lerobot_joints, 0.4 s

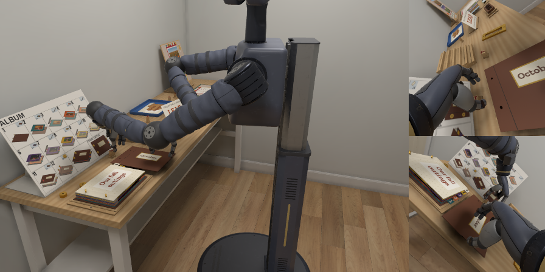R joints 83 6 -121 123 22 -97 126, 399 31 860, 24 2 -97, 97 7 24, 56, tips 14 11 125, 23 82 125, 6 83 125, -10 40 66, -21 39 60. L joints 54 2 -39 53 66 -81 -64, 605 -20 853, -1 -1 -100, 3 100 -1, 48, tips 15 -15 125, 23 -78 126, 6 -79 125, -10 -40 66, -21 -39 60. Torso joints 701. Base. Camera 49 1151 1436, 14 -91 -40, -99 -15 -1
{"right_j1.pos": 82.5, "right_j2.pos": 5.9, "right_j3.pos": -121.3, "right_j4.pos": 122.6, "right_j5.pos": 22.2, "right_j6.pos": -96.8, "right_j7.pos": 125.7, "right_grip.pos": 58, "right_thumb_x.pos": 14.4, "right_thumb_y.pos": 11.4, "right_thumb_z.pos": 124.6, "right_index_x.pos": 23.3, "right_index_y.pos": 82.4, "right_index_z.pos": 125.0, "right_middle_x.pos": 6.1, "right_middle_y.pos": 82.6, "right_middle_z.pos": 125.2, "right_ring_x.pos": -9.7, "right_ring_y.pos": 40.1, "right_ring_z.pos": 66.0, "right_little_x.pos": -21.2, "right_little_y.pos": 38.8, "right_little_z.pos": 59.5, "left_j1.pos": 54.4, "left_j2.pos": 2.4, "left_j3.pos": -39.1, "left_j4.pos": 52.5, "left_j5.pos": 66.3, "left_j6.pos": -80.5, "left_j7.pos": -63.5, "left_grip.pos": 51, "left_thumb_x.pos": 14.8, "left_thumb_y.pos": -15.0, "left_thumb_z.pos": 124.7, "left_index_x.pos": 23.4, "left_index_y.pos": -78.4, "left_index_z.pos": 125.5, "left_middle_x.pos": 5.9, "left_middle_y.pos": -78.6, "left_middle_z.pos": 125.4, "left_ring_x.pos": -9.6, "left_ring_y.pos": -39.7, "left_ring_z.pos": 66.0, "left_little_x.pos": -21.4, "left_little_y.pos": -39.0, "left_little_z.pos": 59.8, "t1.pos": 701.1, "forward.pos": 0.0, "left.pos": 0.0, "turn_left.pos": 0.0}

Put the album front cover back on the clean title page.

{"right_j1.pos": 80.7, "right_j2.pos": 6.9, "right_j3.pos": -119.9, "right_j4.pos": 122.7, "right_j5.pos": 20.7, "right_j6.pos": -97.7, "right_j7.pos": 123.7, "right_grip.pos": 58, "right_thumb_x.pos": 14.5, "right_thumb_y.pos": 11.5, "right_thumb_z.pos": 124.6, "right_index_x.pos": 23.3, "right_index_y.pos": 82.6, "right_index_z.pos": 125.0, "right_middle_x.pos": 6.1, "right_middle_y.pos": 82.6, "right_middle_z.pos": 125.2, "right_ring_x.pos": -9.7, "right_ring_y.pos": 40.1, "right_ring_z.pos": 66.1, "right_little_x.pos": -20.9, "right_little_y.pos": 39.0, "right_little_z.pos": 58.7, "left_j1.pos": 54.4, "left_j2.pos": 2.2, "left_j3.pos": -39.1, "left_j4.pos": 52.3, "left_j5.pos": 66.2, "left_j6.pos": -80.3, "left_j7.pos": -63.8, "left_grip.pos": 51, "left_thumb_x.pos": 14.7, "left_thumb_y.pos": -15.0, "left_thumb_z.pos": 124.7, "left_index_x.pos": 23.9, "left_index_y.pos": -78.6, "left_index_z.pos": 125.4, "left_middle_x.pos": 5.9, "left_middle_y.pos": -78.6, "left_middle_z.pos": 125.4, "left_ring_x.pos": -9.6, "left_ring_y.pos": -39.7, "left_ring_z.pos": 66.1, "left_little_x.pos": -21.3, "left_little_y.pos": -39.1, "left_little_z.pos": 59.9, "t1.pos": 700.8, "forward.pos": -0.2, "left.pos": 0.0, "turn_left.pos": 0.0}
